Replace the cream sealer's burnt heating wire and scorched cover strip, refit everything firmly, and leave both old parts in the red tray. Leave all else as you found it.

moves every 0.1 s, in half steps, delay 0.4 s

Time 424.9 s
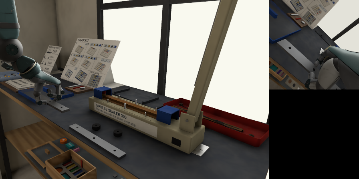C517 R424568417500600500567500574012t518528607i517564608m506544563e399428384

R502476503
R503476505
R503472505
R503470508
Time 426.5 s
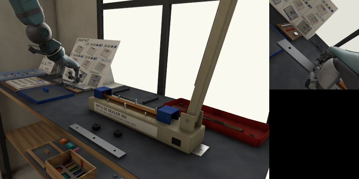C517 R437557441500600500563501578012t518528607i517564608m506544563e395426384

R526498552
R519498537
R510498520
hold
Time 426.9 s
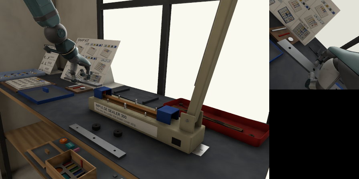C517 R444557455500600500561500579012t518528607i517564608m506544563e399432390

hold
hold
hold
R500500500
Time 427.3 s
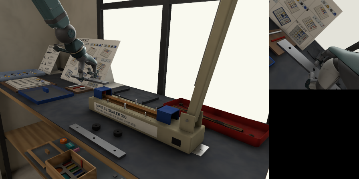C517 R449557464500600500561500579012t518528607i517564608m506544563e401436394

B494500500
B483500500
B470500500
B459500500
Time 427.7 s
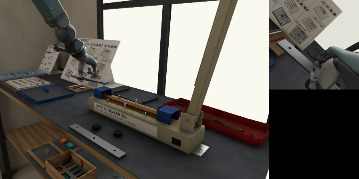C517 R449557464500600500561500579012t518528607i517564608m506544563e401436394

B450500500
B442500500
B437500500
B434500500
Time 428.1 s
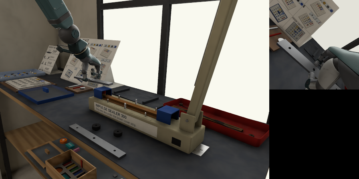C517 R455557458500600500561500579012t518528607i517564608m506544563e406436390

B434500499
B436500499
B441500500
B448500500
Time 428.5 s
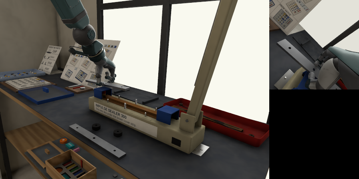C517 R474557441500600500561500579012t518528607i517564608m506544563e423436374

B457500500
B468500500
B480500500
hold
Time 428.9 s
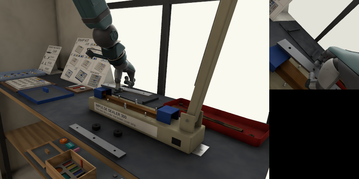C517 R494557424500600501561500579012t518528607i517564608m506544563e443436356

hold
hold
hold
hold
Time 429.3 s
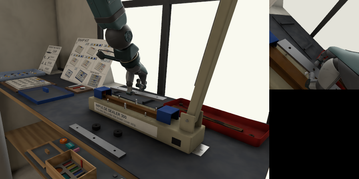C517 R503557416500600501561500579012t518528607i517564608m506544563e454436346

hold
hold
R499500506502504503500
R497504509503506505500
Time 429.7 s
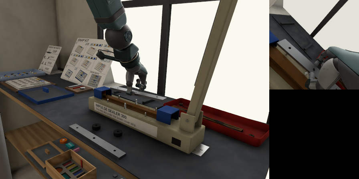C517 R503557416500600500561500579012t518528607i517564608m506544563e454436346

R497516509502506503500
R498524504
R501516502
R500504500502500499500t499505497m500501499
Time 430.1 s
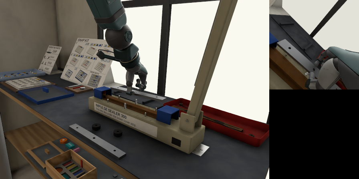C517 R502557417499600501562500578012t518528607i517564608m506544563e454436346

hold
hold
R502504496
R505508492
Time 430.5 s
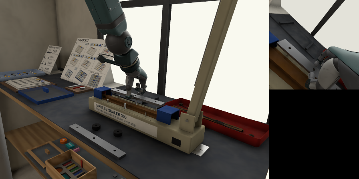C517 R502561418497600502564500577012t518528607i517564608m506544563e455439348

R505508492
R502506496500500500500
R502508499
R500508500
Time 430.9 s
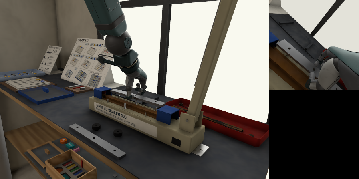C517 R502561417498600503564499577012t517528607i517565608m506545562e456439348

R500508500
R500506500
R500504500
hold
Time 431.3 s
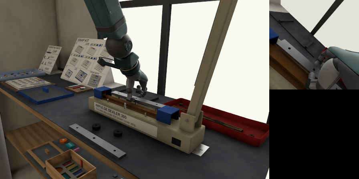C517 R503563416498600502564499577012t517528607i517565608m506545562e456440349

hold
hold
hold
Rt499503498i501495498
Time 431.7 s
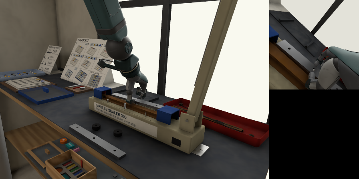C517 R503564417498600502564499577012t517528607i517565608m506545562e457441350

Rt500501499i500498499
Rt500499500i500501500
Rt500496501i500503500
Rt499495501i499504500
Rt499497500i499504500m500500501
Rt500499499m500499505
Ri500501499m500498507
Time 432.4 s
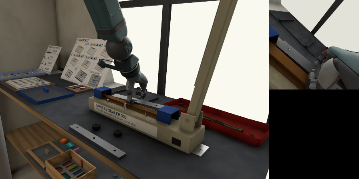C517 R503564416498600502564499577013t517528607i517565608m506545562e457441350

Rm500498507
Rm500500506
Rm500500505
hold
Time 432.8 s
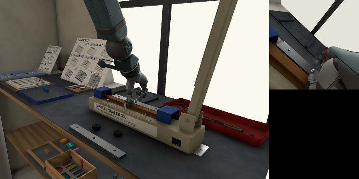C517 R503564417498600502564499577018t517524607i517570608m506545565e457441349

hold
R500484500
R500470500
R499464498
